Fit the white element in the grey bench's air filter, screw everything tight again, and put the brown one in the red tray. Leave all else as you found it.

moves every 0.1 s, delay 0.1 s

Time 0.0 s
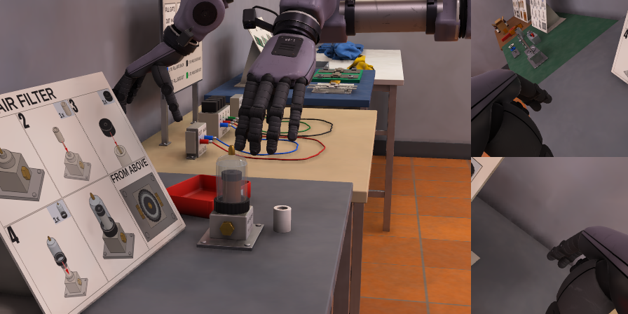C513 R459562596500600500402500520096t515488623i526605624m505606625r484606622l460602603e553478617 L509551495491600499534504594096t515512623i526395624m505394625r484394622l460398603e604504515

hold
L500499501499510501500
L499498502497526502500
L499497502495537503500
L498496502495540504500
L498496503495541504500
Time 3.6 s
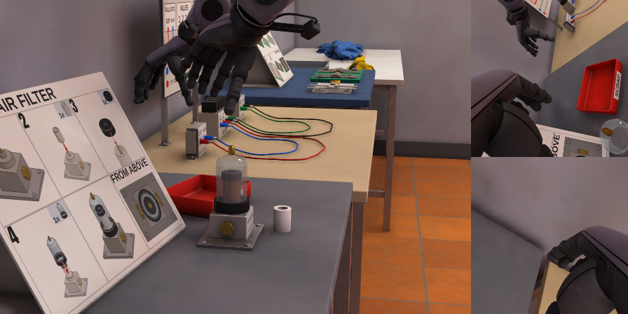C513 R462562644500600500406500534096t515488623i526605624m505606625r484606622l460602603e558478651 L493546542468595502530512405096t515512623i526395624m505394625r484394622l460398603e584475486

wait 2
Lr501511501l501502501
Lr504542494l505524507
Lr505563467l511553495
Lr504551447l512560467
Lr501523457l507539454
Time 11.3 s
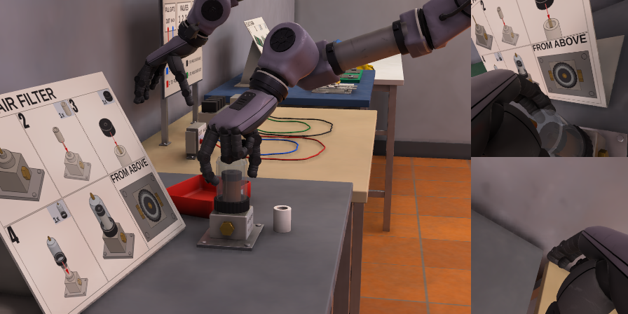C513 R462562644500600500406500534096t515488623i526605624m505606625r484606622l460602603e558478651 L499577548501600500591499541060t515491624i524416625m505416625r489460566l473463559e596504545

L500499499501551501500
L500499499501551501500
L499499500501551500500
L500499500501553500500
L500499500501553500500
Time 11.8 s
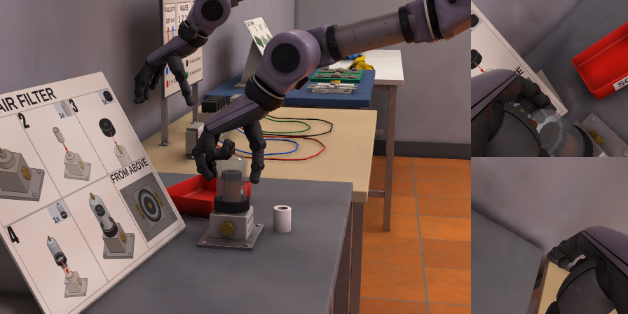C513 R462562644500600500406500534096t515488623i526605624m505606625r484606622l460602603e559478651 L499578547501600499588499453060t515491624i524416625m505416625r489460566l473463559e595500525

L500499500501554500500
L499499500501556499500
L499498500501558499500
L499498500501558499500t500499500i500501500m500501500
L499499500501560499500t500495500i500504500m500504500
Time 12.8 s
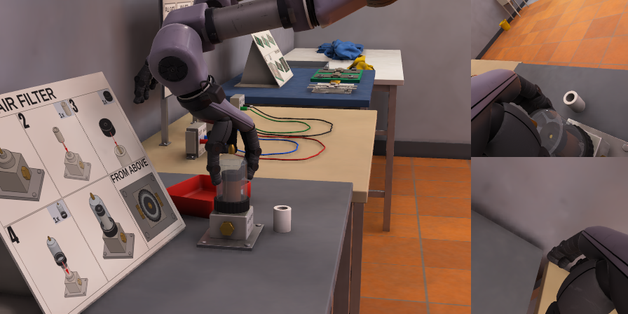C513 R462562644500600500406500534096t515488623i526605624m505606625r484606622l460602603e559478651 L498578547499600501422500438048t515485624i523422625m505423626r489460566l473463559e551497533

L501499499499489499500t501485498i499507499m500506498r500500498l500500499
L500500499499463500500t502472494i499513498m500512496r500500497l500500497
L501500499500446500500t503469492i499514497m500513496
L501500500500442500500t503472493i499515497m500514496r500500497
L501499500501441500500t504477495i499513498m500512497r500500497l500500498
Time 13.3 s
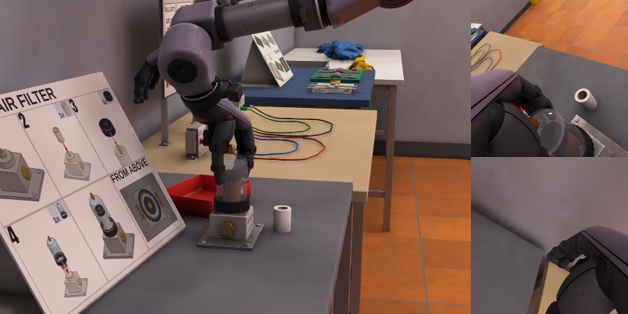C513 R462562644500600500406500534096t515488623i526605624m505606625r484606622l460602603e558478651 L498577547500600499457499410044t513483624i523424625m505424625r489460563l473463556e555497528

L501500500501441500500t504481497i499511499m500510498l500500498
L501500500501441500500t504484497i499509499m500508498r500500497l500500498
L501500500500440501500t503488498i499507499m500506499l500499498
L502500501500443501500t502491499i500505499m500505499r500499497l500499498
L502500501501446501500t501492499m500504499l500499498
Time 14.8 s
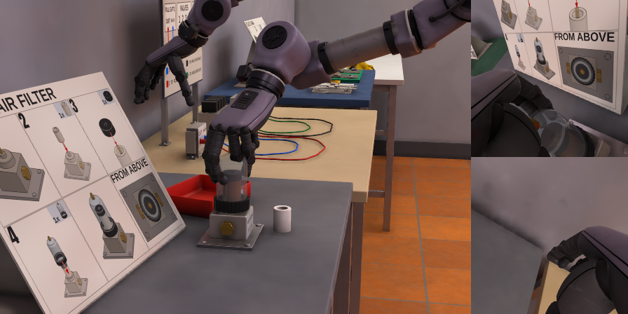C513 R462562644500600500406500534096t515488623i526605624m505606625r484606622l460602603e559478651 L499577547500600501563499577045t514484624i523424625m505424625r488457556l472460551e593505549

L499499501499440500500t503488498
L499500501500442500500t503487498
L498499501500441500500t502489499i500505500
L498499500500441499500t501496500i500502500m500502500
L498499500500444499500t500501500i500501500m500499500
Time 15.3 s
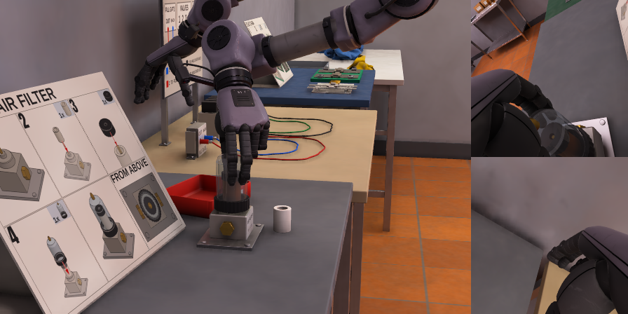C513 R462562644500600500406500534096t515488623i526605624m505606625r484606622l460602603e559478651 L499577547499600500466499594046t514484624i523423625m505424625r488457556l472460551e570504560

L499499500500462499500i500500499
L499499500500483499500t501501500i500499500
L500500500500496499500t501501500i500499500m500500499
Lt500503500i500497500m500498500
Lt500506500i501494500m500493500r500501502l500501502
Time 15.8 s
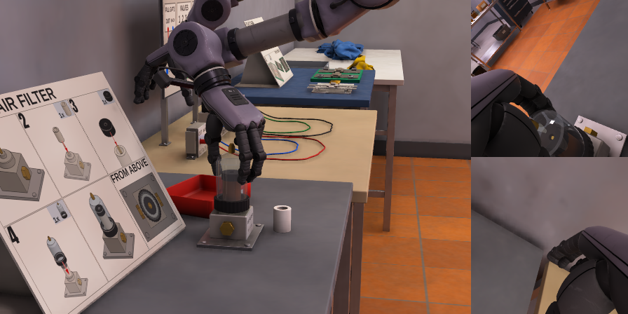C513 R462562644500600500406500534096t515488623i526605624m505606625r484606622l460602603e559478651 L498577547500600500429500571050t515486624i523422625m505422625r488457556l472460551e556501559

Lt500504500r500502506l501502505
Li500497500m500496500r500503507l501503506
L500500500500510500500r500502506l500501505
L500500500500532500500r500500504l500500504
L501501501500550500500r500500503
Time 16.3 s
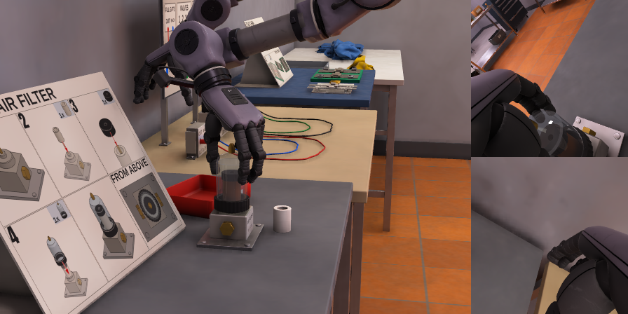C513 R462562644500600500406500534096t515488623i526605624m505606625r484606622l460602603e558478651 L498577547500600500432500574060t515490624i524416625m505416625r489460563l473463557e557501560

L502501501500557500500
L500500500500557501500
L500500500500557501500
L501500500500558501500
L501500500500559501500
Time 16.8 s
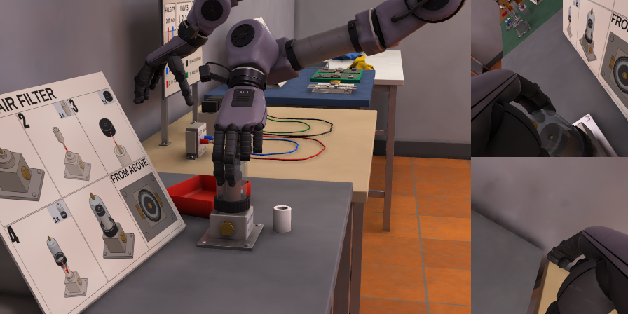C513 R462562644500600500406500534096t515488623i526605624m505606625r484606622l460602603e558478651 L498577548501600501530499595060t515491624i524416625m505416625r489460566l473462559e580505557

L500500499500558501500
L500499500500558501500
L500499499500558501500
L501499499501556501500
L500499499501553501500
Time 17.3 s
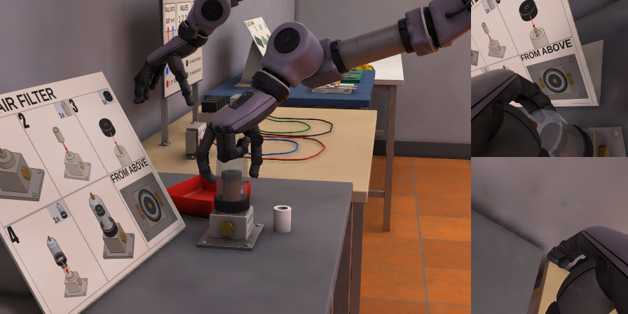C513 R462562644500600500406500534096t515488623i526605624m505606625r484606622l460602603e558478651 L499577547501600499597499524060t515491624i524416625m505416625r489460566l473462559e597504541

L500499500501551501500
L499499500501551500500
L499499500501552500500
L499499500501553500500
L500499500501555500500
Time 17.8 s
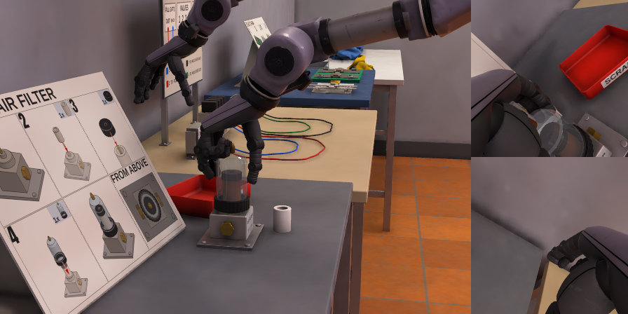C513 R462562644500600500406500534096t515488623i526605624m505606625r484606622l460602603e559478651 L499577547500600499584499446060t515491624i524416625m505416625r489460566l473462559e592499521

L500499500501557499500
L499498500501558499500
L499498500501559499500
L499498500501559499500
L499499500501558498500t500499500i500501500m500501500
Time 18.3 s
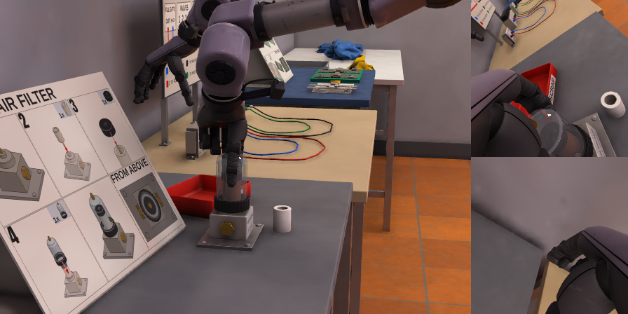C513 R462562644500600500406500534096t515488623i526605624m505606625r484606622l460602603e559478651 L499577547499600499491499400060t515491624i524416625m505416625r489460566l473462559e569496517

L499499501500559498500t500496500i500504500m500504500
L500499501500559499500t500495500i499505500m500505500
L500499501500558499500t500495500i500505500m500505500
L500499500499558499500t500496500i500505500m500505500
L500498501499541499500t500496500m500505500
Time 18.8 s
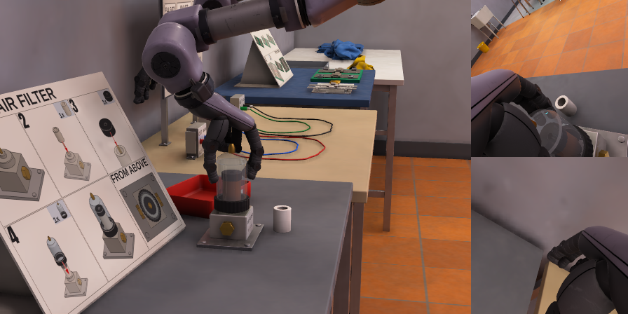C513 R462562644500600500406500534096t515488623i526605624m505606625r484606622l460602603e559478651 L498577547499600501410499456050t515486624i523421625m505421625r489460566l473462559e548497538

L500499501499520499500t500499500i500501500m500501500
L500500499499489499500t501484498i499507499m500506498r500499499l500500499
L500500500499463500500t502471493i499513498m500512496r500500497l500500497
L501500498499446500500t503470492i499515497m500514495
L501500499500442500500t504472493i499516497m500514496r500500497
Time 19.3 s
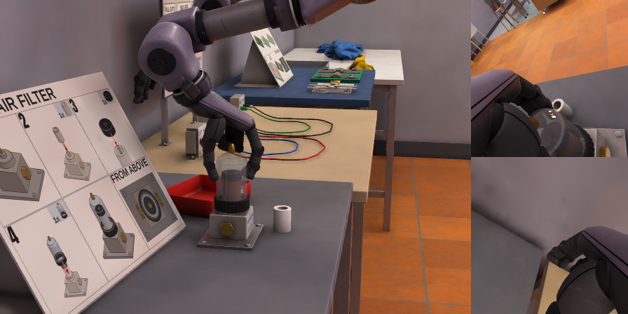C513 R462562644500600500406500534096t515488623i526605624m505606625r484606622l460602603e558478651 L498577547499600500413499451044t513482624i523423625m505424625r489460564l473462557e547497542

L501499500501441500500t504477495i499513498m500512497r500500497l500500498
L501499500501441500500t504481496i499511498m500510498l500500498
L501499500501440500500t503485498i499509499m500508499r500500497l500500498
L501500500501441500500t503489498i499507499m500506499l500499498
L502500500501441501500t502491499i500506500m500504500r500499497l500499498
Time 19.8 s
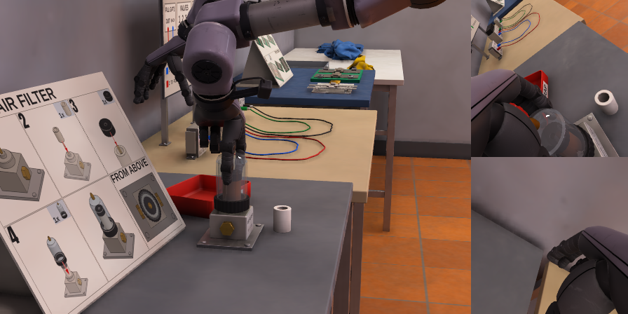C513 R462562644500600500406500534096t515488623i526605624m505606625r484606622l460602603e558478651 L498577547500600499496499400045t514483624i523423625m505424625r489460560l473462554e565497519

L502500500501442501500t502492499i500505500l500499498
L502500501501443501500m500504499
L501500501501444501500t502491499r500499499l500499499
L501500501500447501500
L501500501500448501500r500499499l500499499
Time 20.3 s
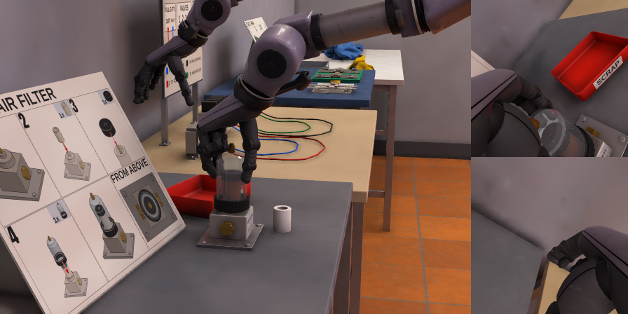C513 R462562644500600500406500534096t515488623i526605624m505606625r484606622l460602603e558478651 L498577547501600500582499442046t514484624i523423626m505424625r488458557l472461552e589498518

L501500502500449501500t502489499i499506499m500505499r500499499
L501500502500448501500
L500500502499447500500
L500500502499444500500
L499500502499442500500
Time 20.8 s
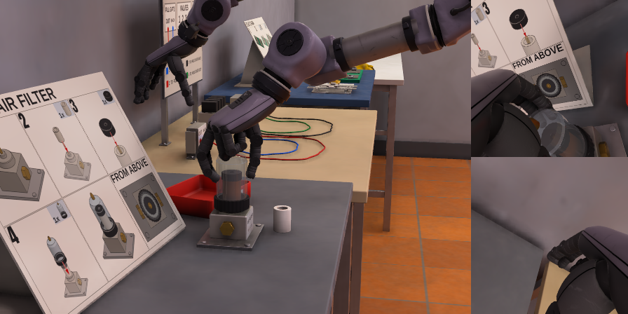C513 R462562644500600500406500534096t515488623i526605624m505606625r484606622l460602603e558478651 L499577547501600500595499530045t514484625i523423625m505424625r488457556l472460551e598503537

L499500501499442501500
L499499501499442501500
L499499501500440500500
L499499501500441500500
L498499501499440500500
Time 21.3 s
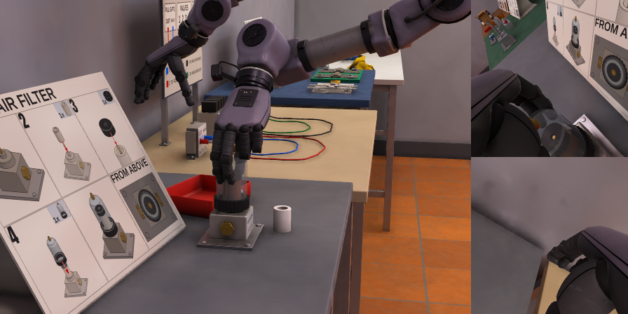C513 R462562644500600500406500534096t515488623i526605624m505606625r484606622l460602603e559478651 L499577547500600501525499597045t514484625i523423625m505424625r488457556l472460551e585505555

L498499501499441499500t503492499i500504499m500503499
L498499500500442499500t501497500i500502500m500501500
L499499500500444499500t500501500i500499500m500499500
L499499500500465499500
L499499500500485499500t501501500i500499500
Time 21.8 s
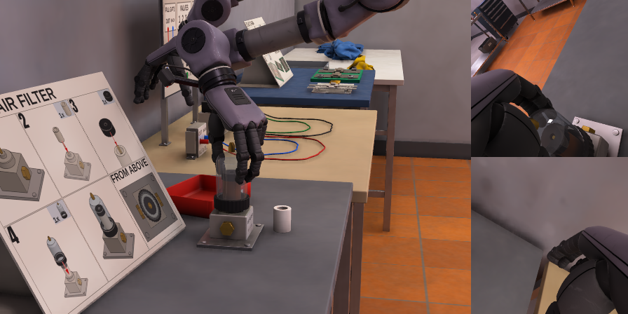C513 R462562644500600500406500534096t515488623i526605624m505606625r484606622l460602603e559478651 L498576547499600500433500574048t513485625i523422625m505423625r488457556l472460551e559502560

Lt501501500m500500499
Lt501503500i500497500m500498500
Lt500506500i501494500m500493500r500501503l500501502
L500500500t500505500m500494500r500502506l501502505
Lt501503500i500497500m500496500r500503507l501502506
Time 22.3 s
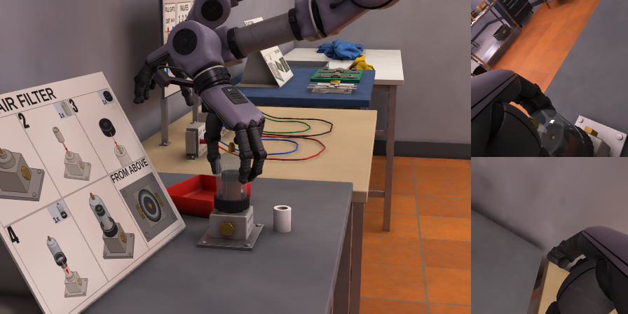C513 R462562644500600500406500534096t515488623i526605624m505606625r484606622l460602603e558478651 L498576547500600500429500570057t514489625i524417625m505418625r488458557l472461552e556501559

L500500500500508500500t501500500r500501506l500501505
L500500500500528500500r500500504l500500504
L501501501500546500500r500500503
L502501500500553500500m500501500
L500500500500555501500
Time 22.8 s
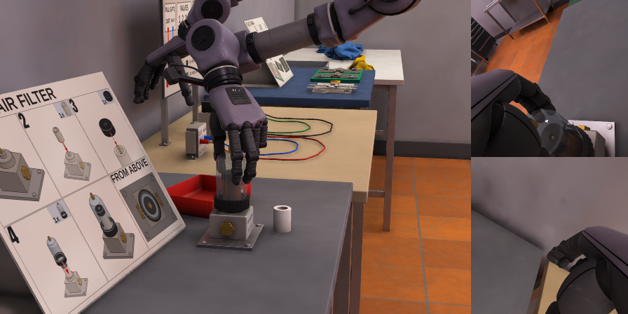C513 R462562644500600500406500534096t515488623i526605624m505606625r484606622l460602603e558478651 L498576548501600501465500594060t515490625i524416625m505415625r489460565l473462559e563503560

L500500499500556501500
L501500500500554501500
L501500500500555501500
L500500500500556501500
L500500500500555501500
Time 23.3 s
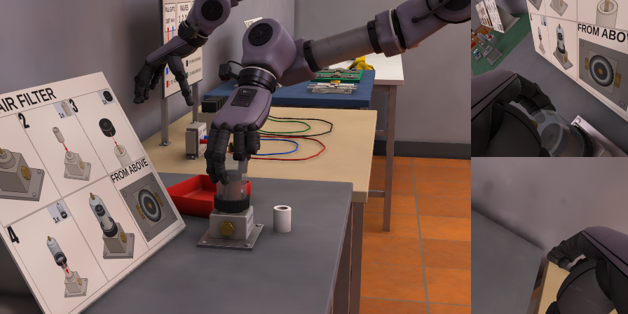C513 R462562644500600500406500534096t515488623i526605624m505606625r484606622l460602603e558478651 L498577548501600500557499582059t515490625i524416625m505416625r489460566l473462559e587505554

L501500500500556501500
L501499500501555501500
L500499499501555501500
L499499499501553501500
L500499499501552501500
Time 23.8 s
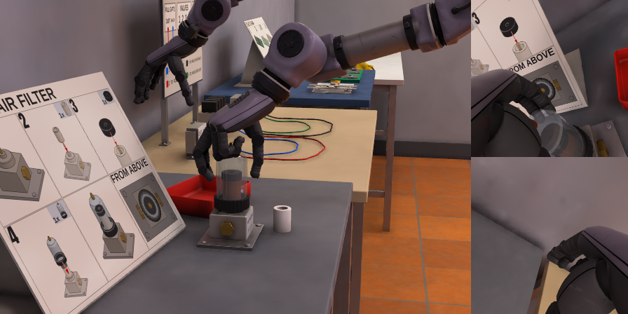C513 R462562644500600500406500534096t515488623i526605624m505606625r484606622l460602603e558478651 L499577548501600499600499500059t515490625i524416625m505416625r489460566l473462559e598502536

L500499500501551500500
L500500499501551500500
L499499500501554500500
L500499500501555500500
L499498501501555499500
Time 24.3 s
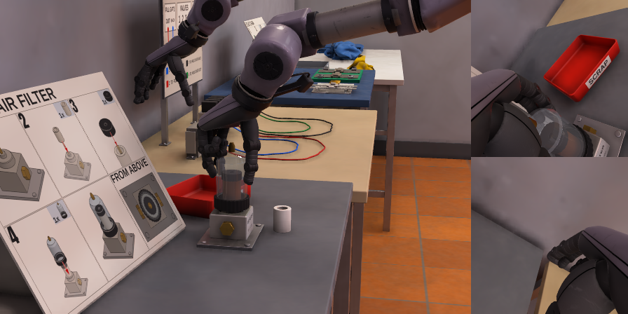C513 R462562644500600500406500534096t515488623i526605624m505606625r484606622l460602603e559478651 L499577547500600499568499427059t515490625i524416625m505416625r489460566l473462559e587497516

L499499500501556499500
L499499500501555499500
L500499500501555499500t500499500i500502500m500502500
L500499501500555499500t500496500i500505500m500505500
L500499500500555499500t500495500m500505500
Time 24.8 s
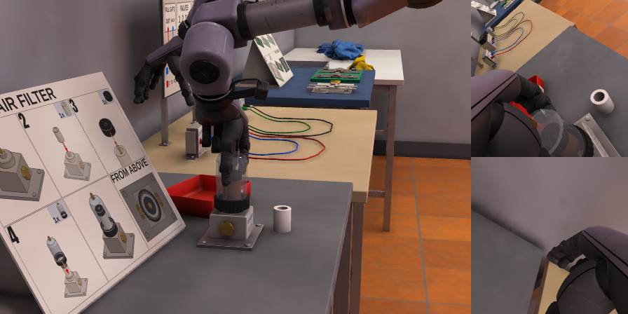C513 R462562644500600500406500534096t515488623i526605624m505606625r484606622l460602603e559478651 L499577547499600500469499405058t515490625i524417625m505417625r489460566l473462559e564497520

L500499500500555498500i500505500m500505500
L499499500499552498500t500496500i500505500m500505500
L500499501499533499500t500496500
L500499500499510499500t500500499i500501500m500501500
L500499498499480499500t501487498i500506499m500505498r500500499l500500499
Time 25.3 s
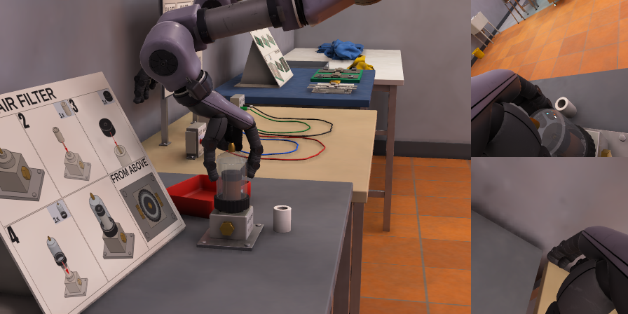C513 R462562644500600500406500534096t515488623i526605624m505606625r484606622l460602603e559478651 L499577547499600500412500453047t515485625i523423626m505424626r489460566l473462559e548497539

L500500499499457500500t502474495i499512498m500511497r500500497l500500497
L501500499500444500500t503470493i499515497m500514496
L501499500501442500500t503475495i499514498m500512497r500500497
L501499500501442500500t503477495r500500497l500500498
L501499500501442500500t503481496i499511498m500510497l500500498
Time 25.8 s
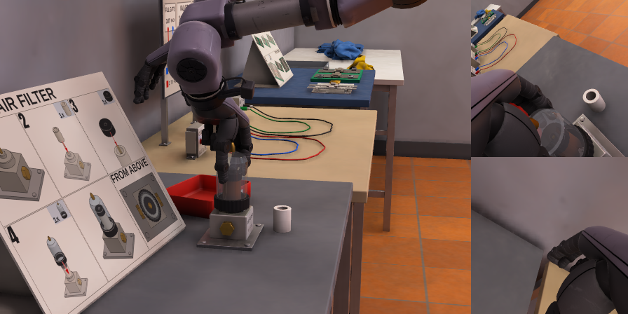C513 R462562644500600500406500534096t515488623i526605624m505606625r484606622l460602603e558478651 L498577547500600499471499404044t514483624i523423625m505424625r489460562l473462556e559497524

L501500500501441500500t503484497i499509498m500508498r500500497l500500498
L501500500501442501500t503488498i499507499m500507499r500499497l500499498
L501500501500442501500t503490499i499506499m500506499l500499498
L501499501500442501500r500499498l500499498
L501499501501445501500r500499498l500499498
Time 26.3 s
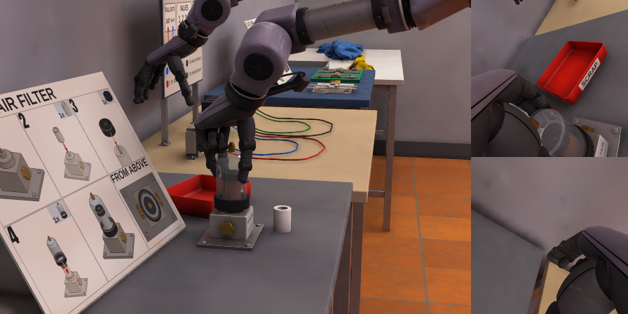C513 R462562644500600500406500534096t515488623i526605624m505606625r484606622l460602603e558478651 L498576547501600499566499425045t515484624i523423625m505424625r488459558l473461553e583497515

L501500501500448501500t502488498i499507499
L500500501500449501500
L500500502499449501500r500499499l500499499
L500500502499448501500
L500500501499444501500t502487498i499508499
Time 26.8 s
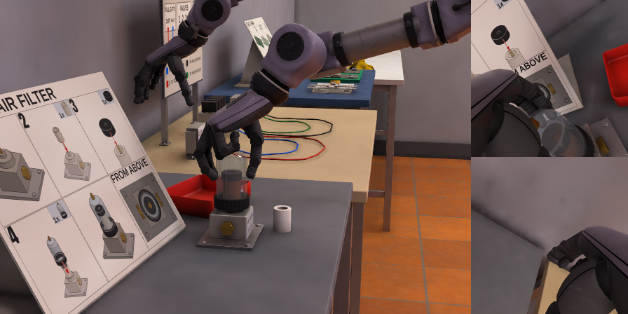C513 R462562644500600500406500534096t515488623i526605624m505606625r484606622l460602603e558478651 L499576547501600500600499506045t515483624i523423625m505424625r488458556l472460551e598502532

L500499501500443501500m500507498
L499499501500441501500
L499499501499440500500
L499498501499441500500
L499498501499441500500
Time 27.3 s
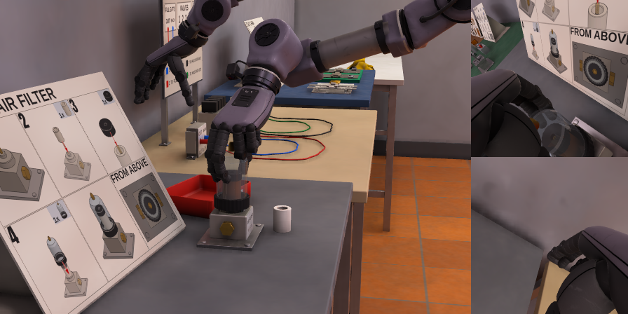C513 R462562644500600500406500534096t515488623i526605624m505606625r484606622l460602603e559478651 L499576547500600501548499588045t515484624i523423625m505425625r488457556l472459551e590505552

L499497501500441500500
L498496501500441499500
L498496500500440499500
L499497500499449499500
L500497500499471499500
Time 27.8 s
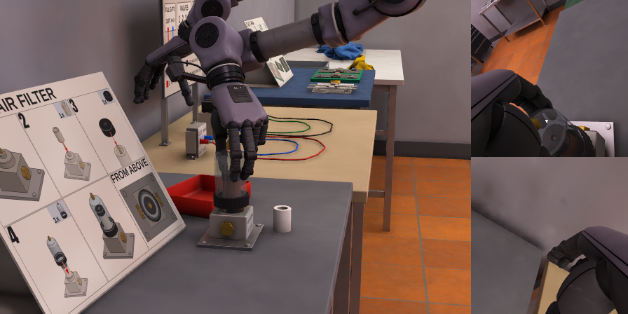C513 R462562644500600500406500534096t515488623i526605624m505606625r484606622l460602603e559478651 L498575547499600500451499587045t516484624i523423625m505425625r488457556l472459551e565503560

L501498500500489499500
hold
hold
L499489500500514500500
L500478500500528500500
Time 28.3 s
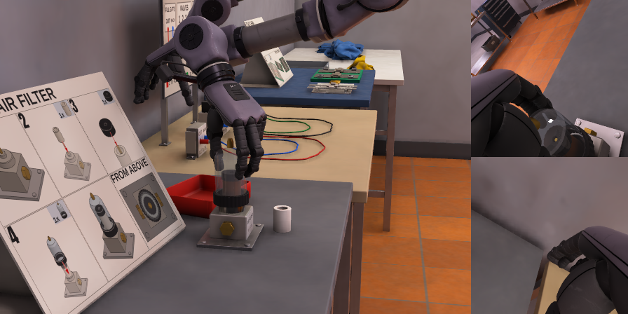C513 R462562644500600500406500534096t515488623i526605624m505606625r484606622l460602603e558478651 L498575547500600500438500578045t516484624i523423625m505425625r488457556l472459551e559502560

L502470501500538500500
L501467500500542500500
L500466497500543500500
L501470493499542500500
L501479483499543500500t500486498m500506499
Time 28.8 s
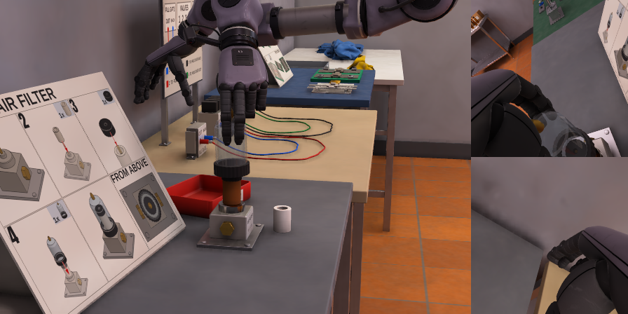C513 R462562644500600500406500534096t515488623i526605624m505606625r484606622l460602603e558478651 L498559547500600501501499600045t516484624i523424625m505425625r488457556l472459551e577505558

L502491473500542500500
L502500466500542500500
L502506466500543501500
L502512468500543501500
L502516470501543500500t501488498
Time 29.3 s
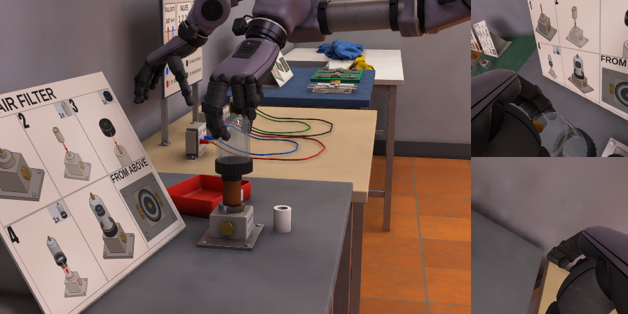C513 R462562644500600500406500534096t515488623i526605624m505606625r484606622l460602603e558478651 L499557533500600500570500572045t515484624i523423625m505424625r488457556l472459551e595503536

L502520472501543500500
L502524475501542500500
L502529480501543500500
L501530484501542500500
L500529489501538501500
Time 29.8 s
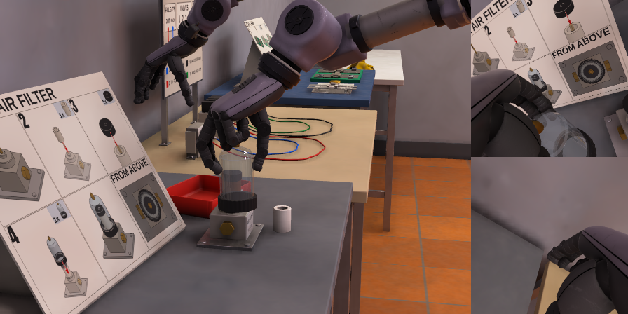C513 R462562644500600500406500534096t515488623i526605624m505606625r484606622l460602603e559478651 L500568521501600500600499504045t515484624i523424625m505425625r488457556l472459551e599491507

L500528492501534501500
L500528496500528500500
L499532498500518500500
L500532499500508500500
L501525500
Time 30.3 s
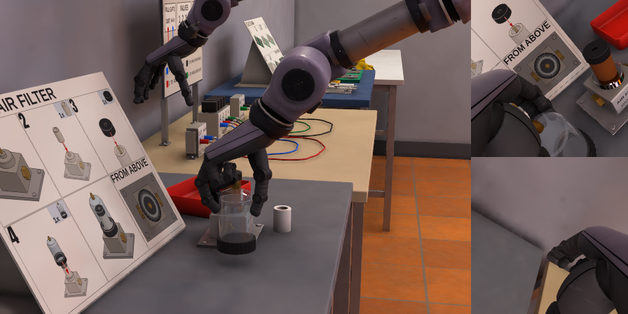C513 R462562644500600500406500534096t515488623i526605624m505606625r484606622l460602603e559478651 L500584518500600500591500458045t515484624i523424625m505425625r488457556l472459551e590490503

L500515500t501493499i500504499m500503499
L500506500t500499500i500501500m500501500
L501505500t500499500i500499500m500499500
Lt500499500i500498500m500498500
Lt499500500i500498500m500498500
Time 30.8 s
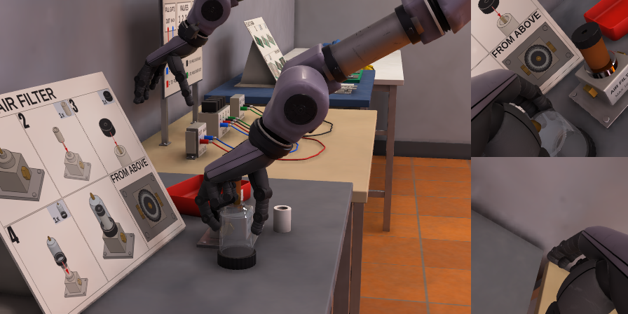C513 R462562644500600500406500534096t515488623i526605624m505606625r484606622l460602603e558478651 L500589518500600500590500456047t515486624i523423625m505424625r488457556l472459551e586493507

Lt500501500m500498500
Lt500504500i500496500m500496500
Lt500507500i501493500m500492500r500501504l500502503
Li501492500m500492500r500501505l500501504
Lt500504500m500494500r500500506l500501504
Li500498500r500501506l500501505
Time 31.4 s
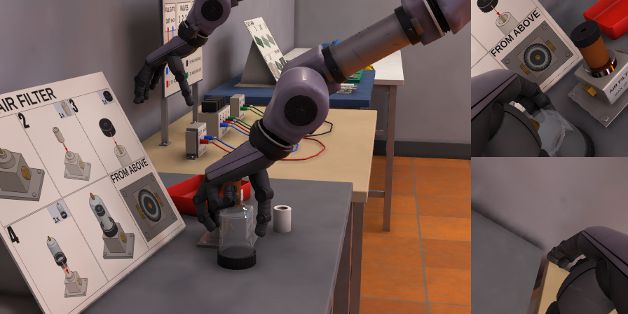C513 R462562644500600500406500534096t515488623i526605624m505606625r484606622l460602603e558478651 L500590518500600500590500457063t514492624i524415625m505415625r488458560l472461554e586493507

L500498500500501500500
L500489499500511500500r500502503l500501504
L500478499500524500500r500501502l500501502
L499469499500535500500
L499464500500540500500
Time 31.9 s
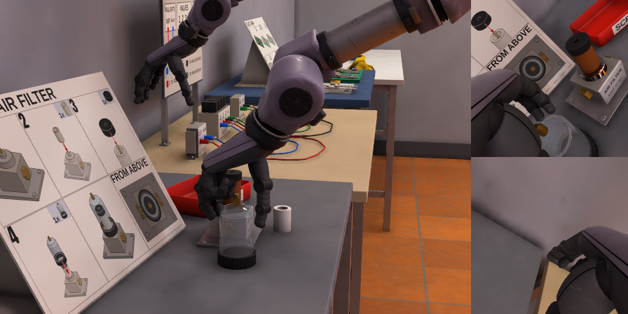C513 R462562644500600500406500534096t515488623i526605624m505606625r484606622l460602603e559478651 L501586518500600500583500444065t514494624i524414625m505414625r489460565l473462559e585490502

L500463501501542499500
L500463502501543499500t501497500i500502500m500501500
L499468512501542499500t501494500i499506500m500505500
L498475523500542499500m500508500
L498484532500542499500t500495500i499505500m500505500
